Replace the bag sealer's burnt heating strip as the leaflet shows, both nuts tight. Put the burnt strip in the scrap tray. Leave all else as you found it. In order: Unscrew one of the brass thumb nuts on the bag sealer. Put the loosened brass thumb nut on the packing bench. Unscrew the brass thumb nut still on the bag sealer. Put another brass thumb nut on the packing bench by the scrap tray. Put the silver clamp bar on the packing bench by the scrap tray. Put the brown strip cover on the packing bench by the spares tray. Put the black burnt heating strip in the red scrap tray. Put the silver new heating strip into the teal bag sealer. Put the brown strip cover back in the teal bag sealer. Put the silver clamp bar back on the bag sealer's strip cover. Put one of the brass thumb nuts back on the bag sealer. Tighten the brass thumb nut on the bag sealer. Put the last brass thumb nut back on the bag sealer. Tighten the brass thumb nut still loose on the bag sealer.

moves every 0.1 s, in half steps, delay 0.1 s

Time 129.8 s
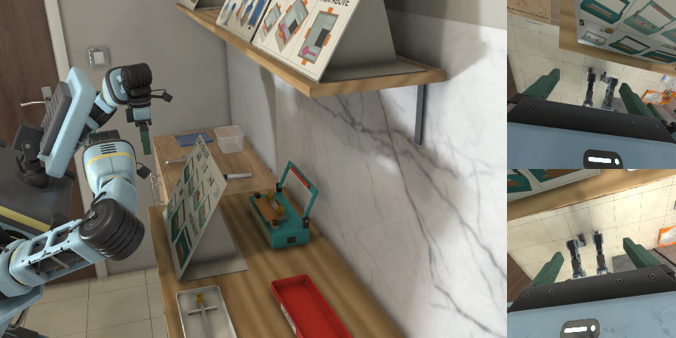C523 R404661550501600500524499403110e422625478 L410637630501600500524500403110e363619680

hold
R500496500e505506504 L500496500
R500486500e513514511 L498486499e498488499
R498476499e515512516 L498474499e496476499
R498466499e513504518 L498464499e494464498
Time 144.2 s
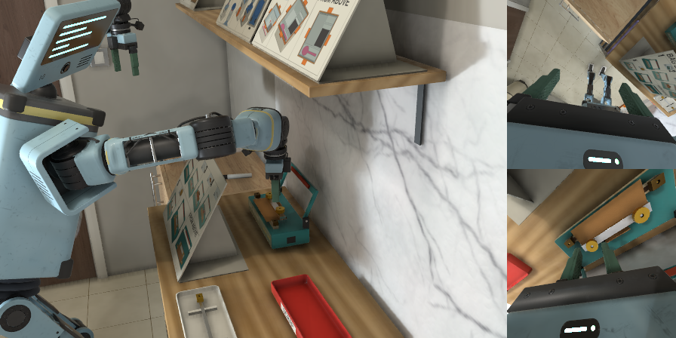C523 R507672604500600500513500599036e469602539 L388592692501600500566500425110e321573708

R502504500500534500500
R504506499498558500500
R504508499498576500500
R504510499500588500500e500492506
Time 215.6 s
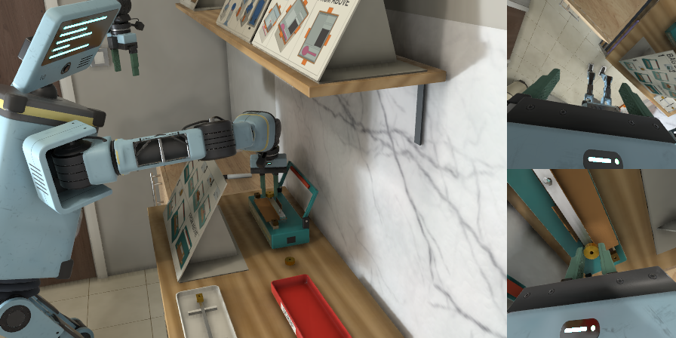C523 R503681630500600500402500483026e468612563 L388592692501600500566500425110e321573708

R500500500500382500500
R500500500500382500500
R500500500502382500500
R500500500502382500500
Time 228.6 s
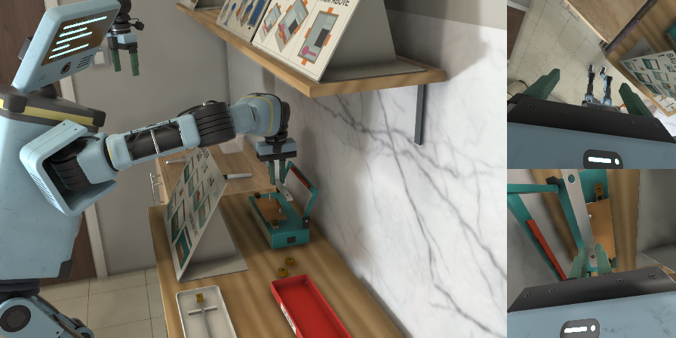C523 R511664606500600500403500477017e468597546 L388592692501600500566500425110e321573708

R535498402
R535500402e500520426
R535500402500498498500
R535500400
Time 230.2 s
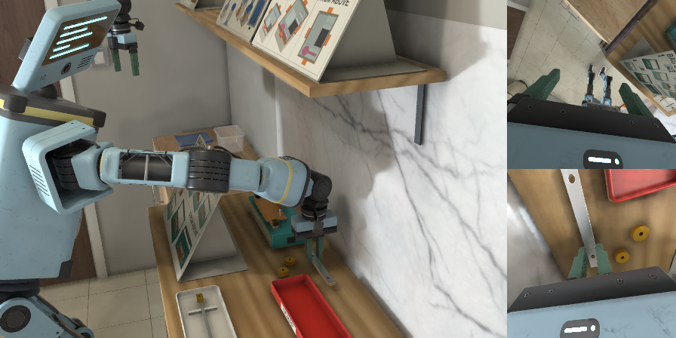C523 R529699556500600500403500476017e467615520 L388592692501600500566500425110e321573708

R498522500
hold
R500502500
hold
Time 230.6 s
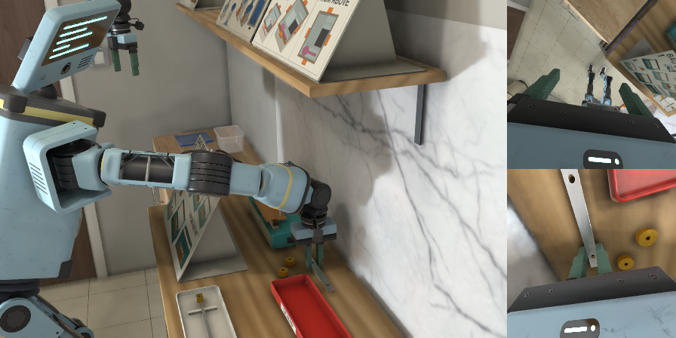C523 R529702556500600500403500476017e467617521 L388592692501600500566500425110e321573708

hold
R500500500500498500513
hold
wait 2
R500492500
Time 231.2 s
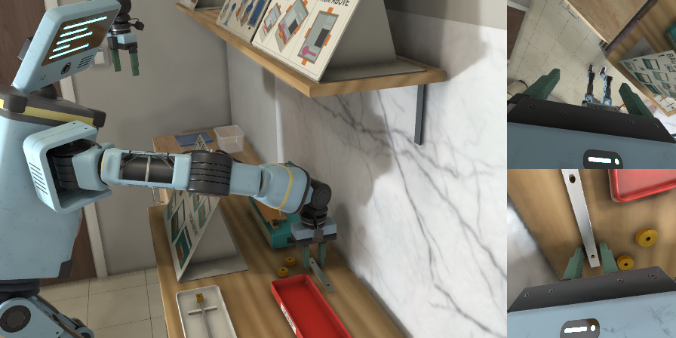C523 R529702556500600500403500475030e467617521 L388592692501600500566500425110e321573708

R500476500
R500456500
R502438500
R502422501
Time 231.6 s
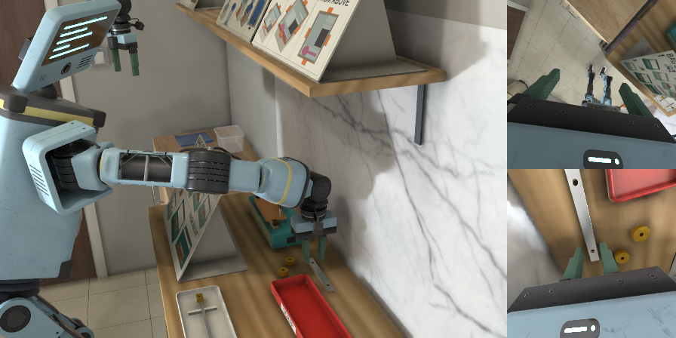C523 R529691556500600500403500475030e467613518 L388592692501600500566500425110e321573708

R500406500
R499396502
R498394509
R492406527498500500486
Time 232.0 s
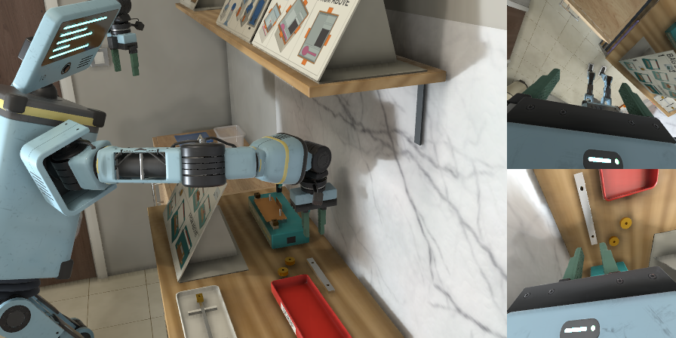C523 R529671557500600500403501475030e465607515 L388592692501600500566500425110e321573708

R483424556
R475448581
R471476596500502502500
R468494601
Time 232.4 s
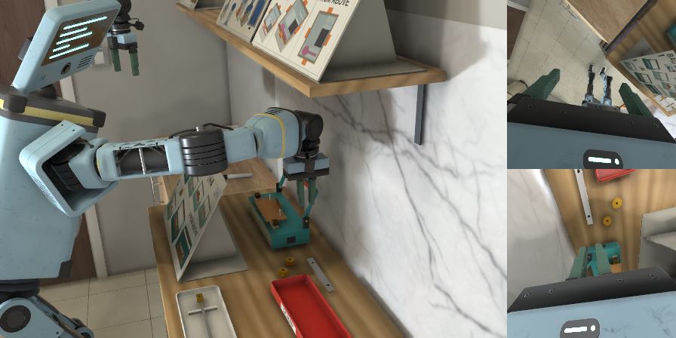C523 R523659575500600500403500476016e466602522 L388592692501600500566500425110e321573708

R468502601
R466500603
R466502603e510488570
R468502603e507488575
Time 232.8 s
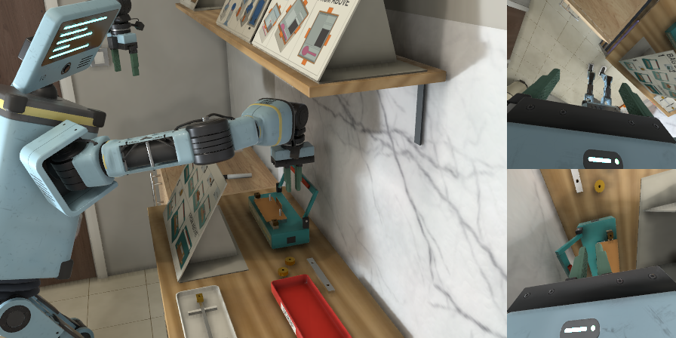C523 R516659598500600500403500476016e469600535 L388592692501600500566500425110e321573708

R468504601e505496575
R470520592e501504570
R474540577
R484552551
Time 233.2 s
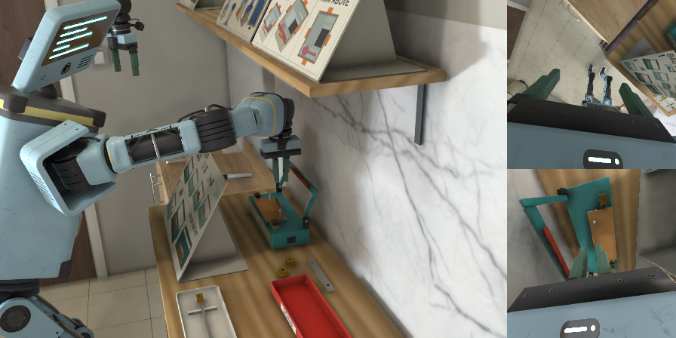C523 R510665616500600500403500476016e469600551 L388592692501600500566500425110e321573708

R493558520
R499544504
R500530500
R500516500
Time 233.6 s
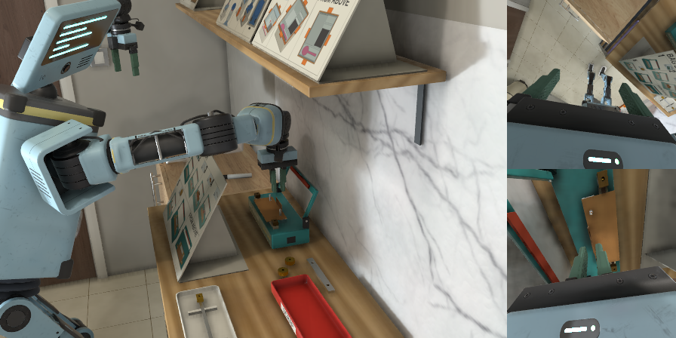C523 R509674618500600500403500476016e469605553 L388592692501600500566500425110e321573708

hold
hold
hold
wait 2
R500514498
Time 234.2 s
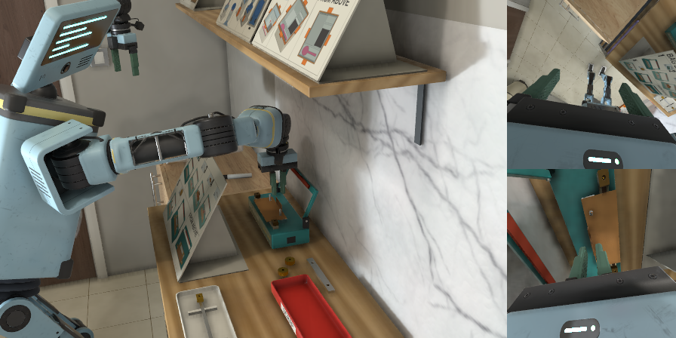C523 R509674618500600500403500476016e470605553 L388592692501600500566500425110e321573708

R500528498500502500500
R501536498
R502534500
R500530500
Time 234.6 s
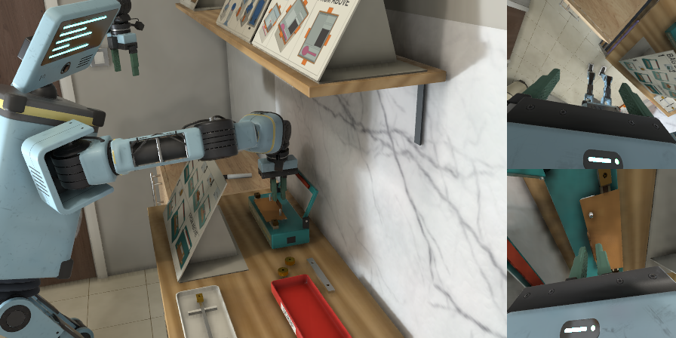C523 R509681617500600500403500477016e470609554 L388592692501600500566500425110e321573708

R498524500
R498514500
R500504500
hold
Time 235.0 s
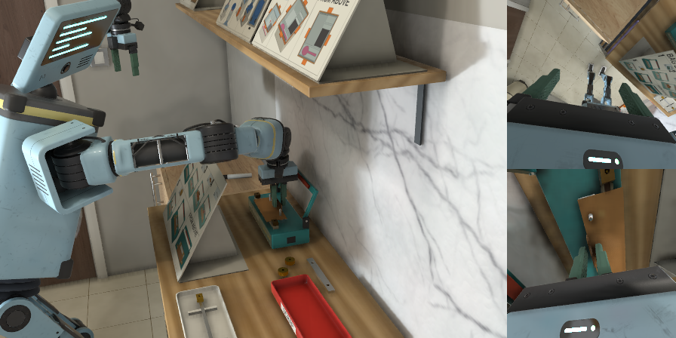C523 R509684617500600500403500477016e470610554 L388592692501600500566500425110e321573708

R500500500500500500484
hold
hold
hold
hold
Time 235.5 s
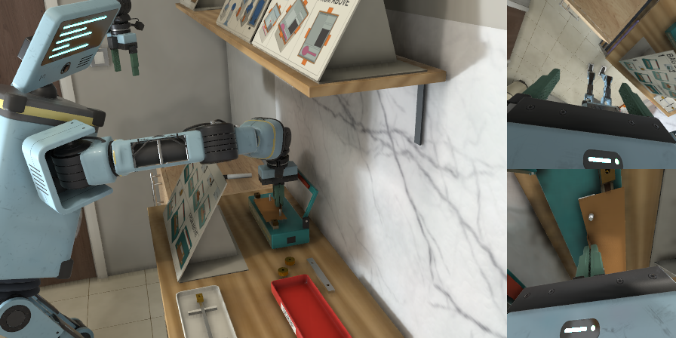C523 R509684617500600500403500477001e470610554 L388592692501600500566500425110e321573708

hold
R500486500
R500470500
R500460500
R501462496
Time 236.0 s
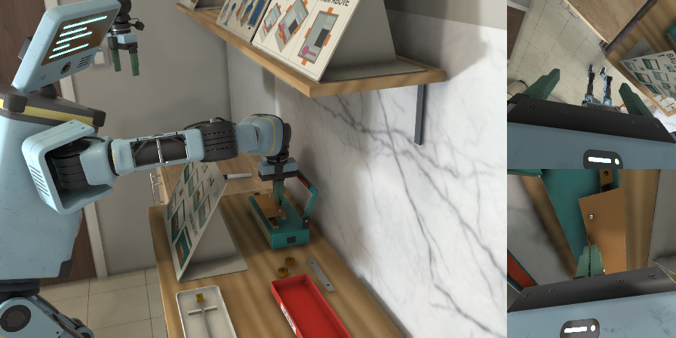C523 R509678617500600500403500477001e470608553 L388592692501600500566500425110e321573708

R502472477
R505484453
R507494422e501488432
R508496403e497490414
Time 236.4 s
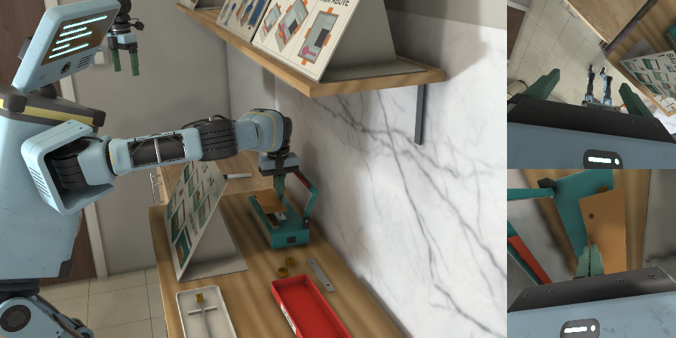C523 R511675605500600500403500477001e470605544 L388592693501600500566500425110e321573708

R508500393e493498407
R507500391e487502406
R509500390e481504410
R512496392
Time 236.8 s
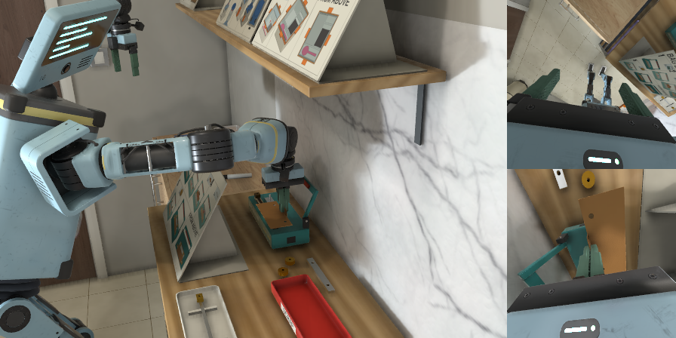C523 R513675581500600500403501477001e467605523 L388592692501600500566500425110e321573708

R507502389
R509500390
R509498390500498500500
R505500389
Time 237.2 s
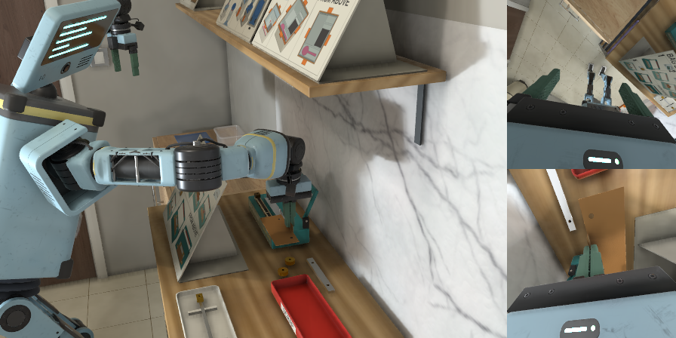C523 R514675560500600500403500476001e461608506 L388592692501600500566500425110e321573708

R491504393
R476510397
R456520408
R436528419
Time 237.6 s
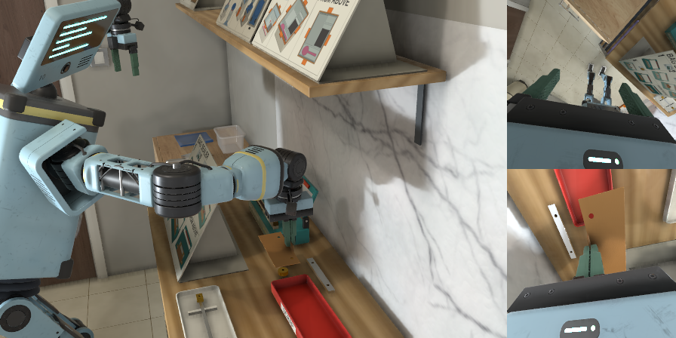C523 R509677538500600501403500476001e450615489 L388592692501600500566500425110e321573708

R423532433e425544432
R418536445e425544439
R432552460e437534456
R451568471e458520474
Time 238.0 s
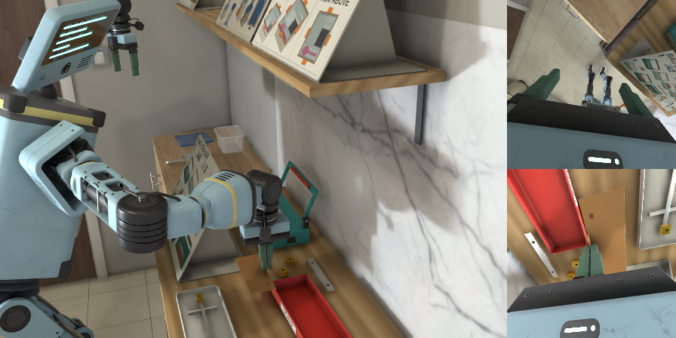C523 R492688525500600500403500476001e435623476 L388592692501600500566500425110e321573708

R476568486
R490558494
R500538500
R500524500e509488504
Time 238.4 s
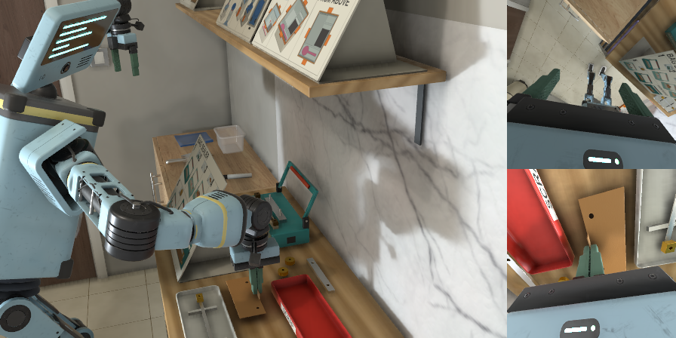C523 R490699523500600500403500476001e433624475 L388592692501600500566500425110e321573708

R500512500
hold
hold
hold
R500500500
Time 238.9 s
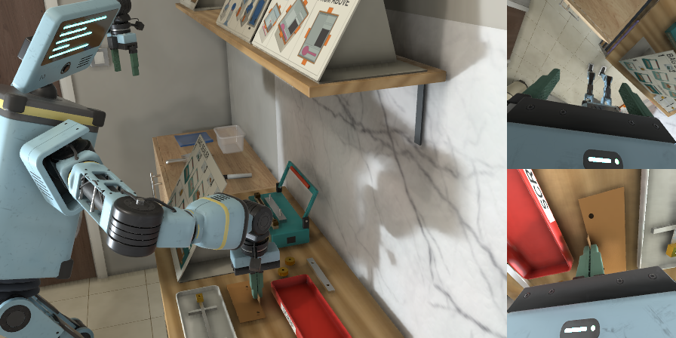C523 R490700523500600500403500476001e434622475 L388592692501600500566500425110e321573708

R500504500
R500510500
R500508500
R500500500
hold
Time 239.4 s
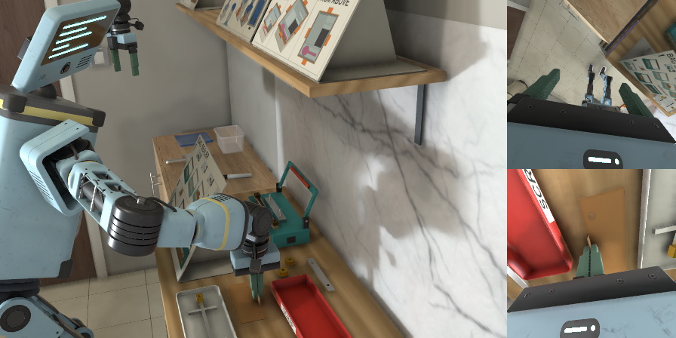C523 R490701523500600500403500476001e435622476 L388592692501600500566500425110e321573708

hold
hold
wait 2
R500500500500500500515
hold
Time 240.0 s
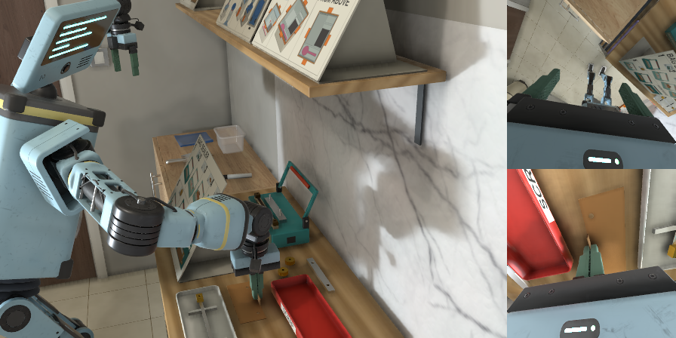C523 R490701523500600500403500476001e435622476 L388592692501600500566500425110e321573708

hold
hold
hold
R500488500
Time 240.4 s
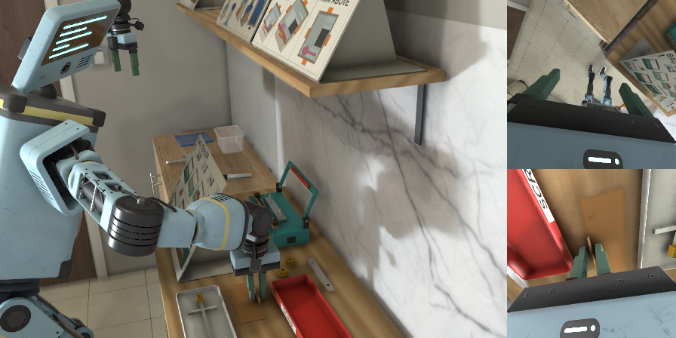C523 R490701523500600500403500476016e435622476 L388592692501600500566500425110e321573708

R500470500
R500450500
R502436501500498500512
R517428518
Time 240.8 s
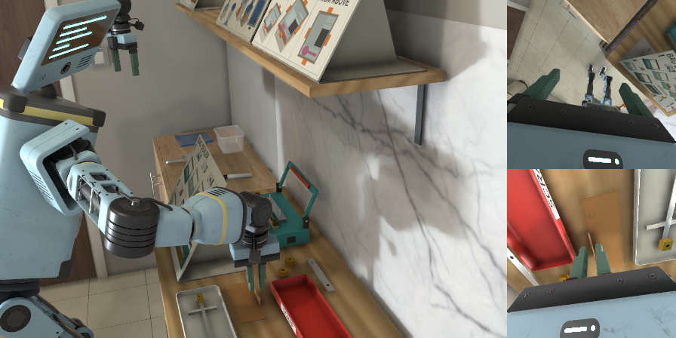C523 R490691524500600500403500475025e432622474 L388592692501600500566500425110e321573708

R535426541
R543436565
R542452582
R528470594
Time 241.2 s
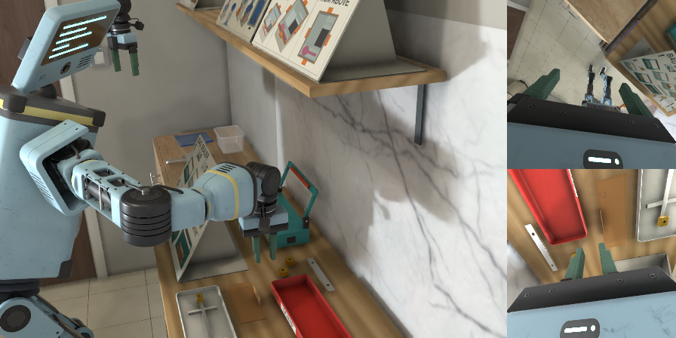C523 R498677536500600500403500475028e443618482 L388592692501600500566500425110e321573708

R514484602
R500494605
R494500607e554472567
R492502607
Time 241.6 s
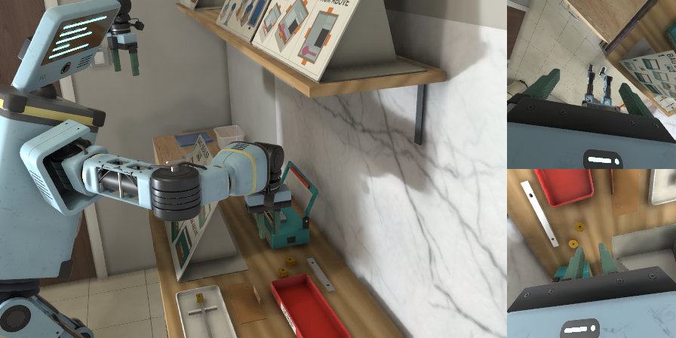C523 R499675559500600500403500475028e456612496 L388592692501600500566500425110e321573708

R492500607
R490502606
R492500607
R490502608e533482591
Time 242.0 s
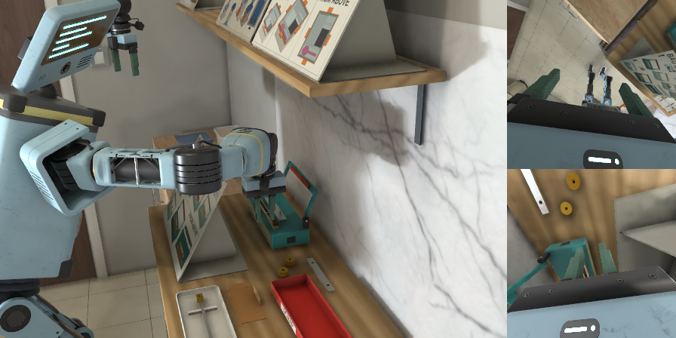C523 R497675582500600500403500475028e465608514 L388592692501600500566500425110e321573708

R490502608500502500500
R492500605
R492502605
R492502607
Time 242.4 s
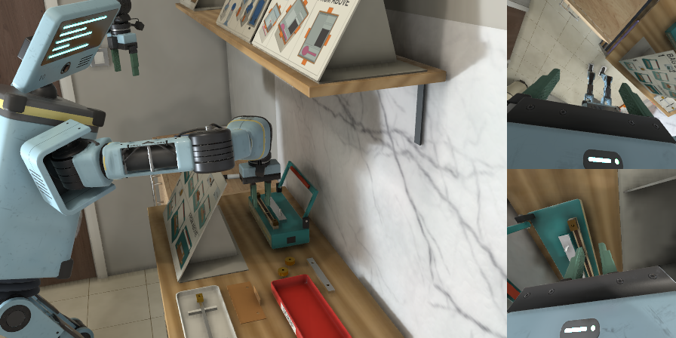C523 R495675606500600499403500476028e470606535 L388592692501600500566500425110e321573708

R492500607
R491500603
R492502599e491502595
R494502582e488502582
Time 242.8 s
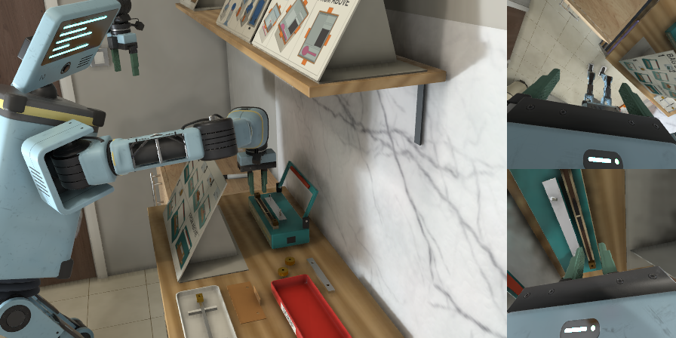C523 R493676631500600499403500476028e469607557 L388592692501600500566500425110e321573708

R495500561e489504563
R498500540e491504539
R498502525e494504526
R500498515
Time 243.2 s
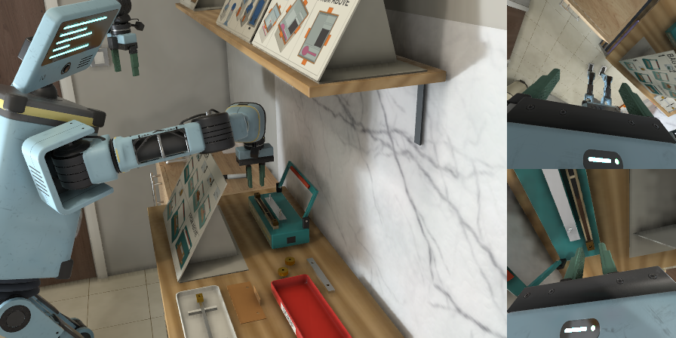C523 R492676639500600500403500476028e467607567 L388592692501600500566500425110e321573708

hold
hold
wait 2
R502514500
R502528501
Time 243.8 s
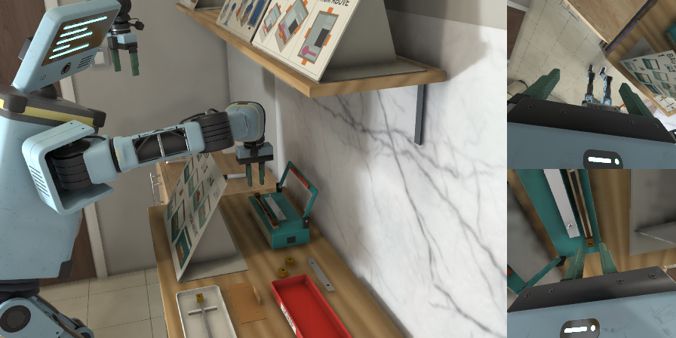C523 R493676639500600500403500476028e467608568 L388592692501600500566500425110e321573708

R502536501
R502534501
R500530500
R500524500500498500500
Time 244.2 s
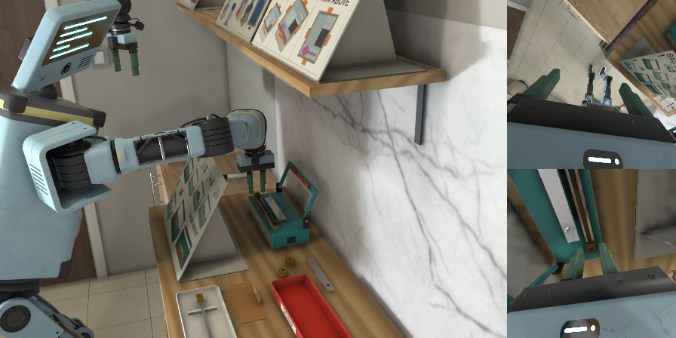C523 R493684639500600500403500476028e467612569 L388592692501600500566500425110e321573708

R500512500
hold
hold
R500500500500500500472
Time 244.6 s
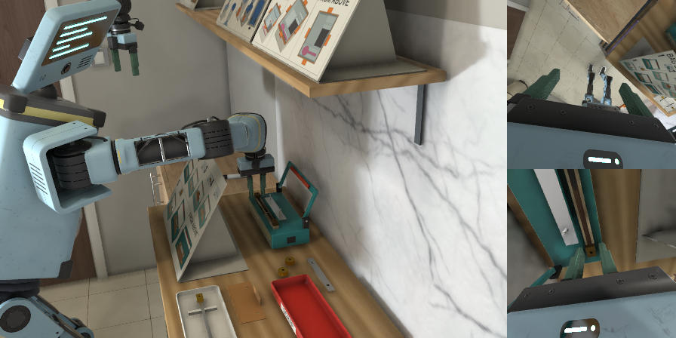C523 R493685639500600500403500475028e467613569 L388592692501600500566500425110e321573708

hold
hold
hold
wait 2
R500486500
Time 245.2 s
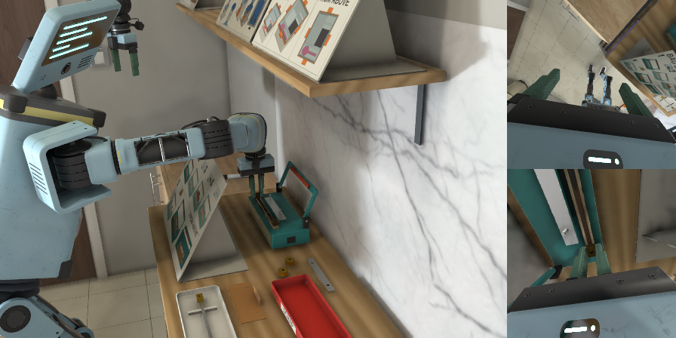C523 R493685639500600499403500475015e467613569 L388592692501600500566500425110e321573708

R500472500
R501456496
R503452487
R509464454
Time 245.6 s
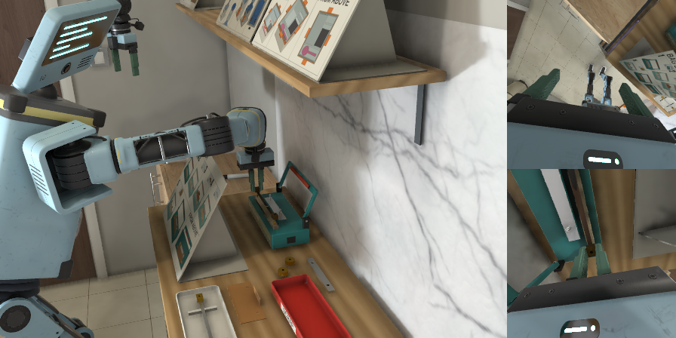C523 R493676637500600500403500475015e467609567 L388592693501600500566500425110e321573708

R513482420
R518494399
R517496397e506486403
R517498397
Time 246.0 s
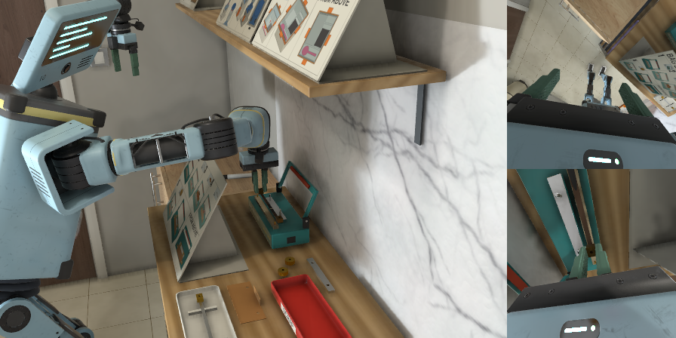C523 R497675616500600500403501475015e470606548 L388592692501600500566500425110e321573708

R517498397500498500500
R517504395
R517500397
R519498396
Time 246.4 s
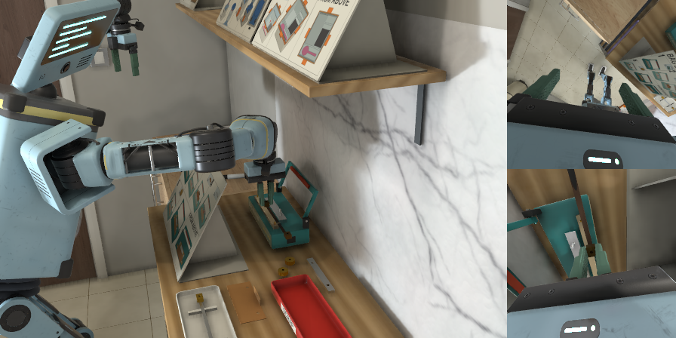C523 R500675596500600500403501474015e468607527 L388592692501600500566500425110e321573708

R517498397
R517498397
R517498397498498500500
R519500396
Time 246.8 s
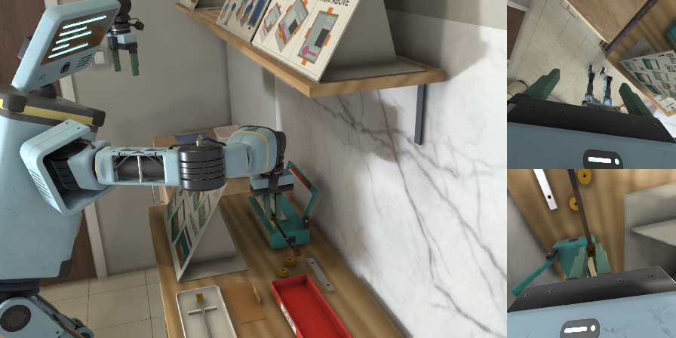C523 R504675573500600500403500474015e463609509 L388592692501600500566500425110e321573708

R519500396
R517500395
R517498395
R519500396
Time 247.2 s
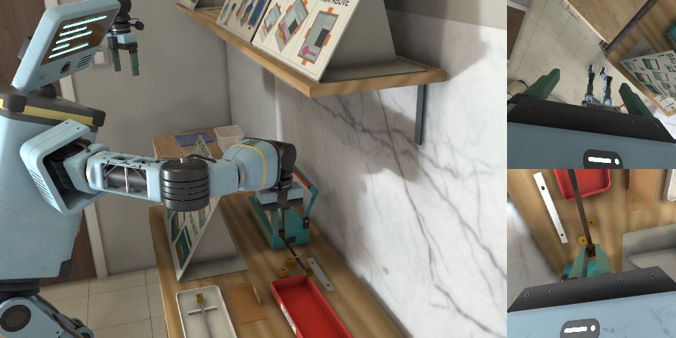C523 R508675550500600500404500474015e455613495 L388592692501600500566500425110e321573708

R518504400
R514522410500498500500
R512538425
R508548457
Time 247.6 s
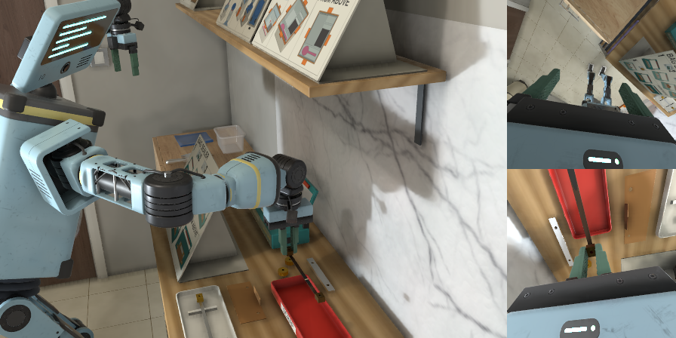C523 R512681529499600501404500473015e449616487 L388592692501600500566500425110e321573708

R503548487
R500536500
R500522500
R500510500
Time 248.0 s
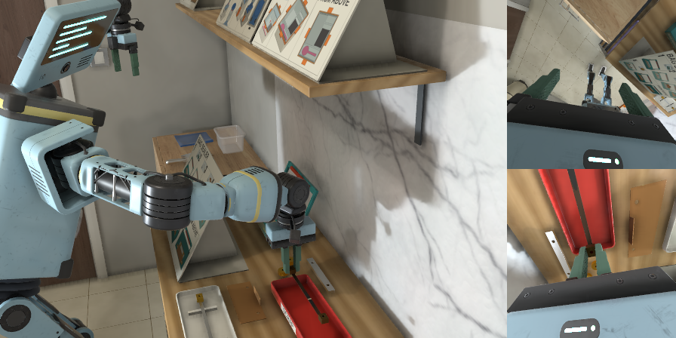C523 R512687529500600500404500473015e449616488 L388592693501600500566500425110e321573708

hold
hold
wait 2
R502508493
R502518485
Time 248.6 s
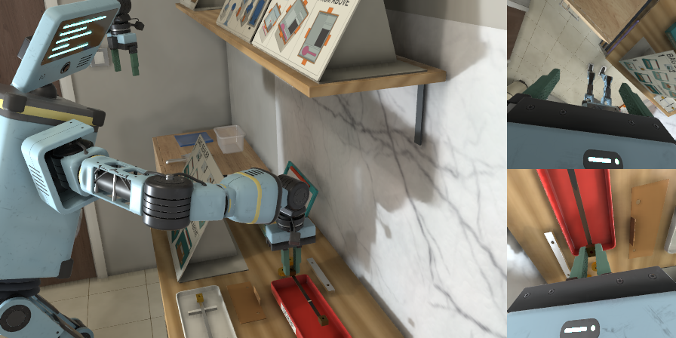C523 R512688529500600501404500473015e449616488 L388592692501600500566500425110e321573708

R502534483
R503544487
R500542494
R500532498
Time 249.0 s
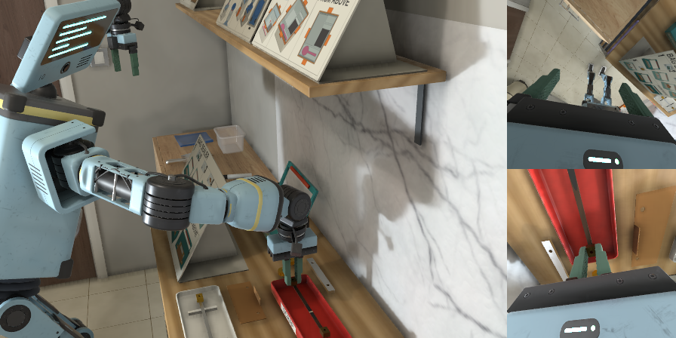C523 R513697526500600500404500473015e450617489 L388592692501600500566500425110e321573708

R500522500
R500514500
R500508500
hold
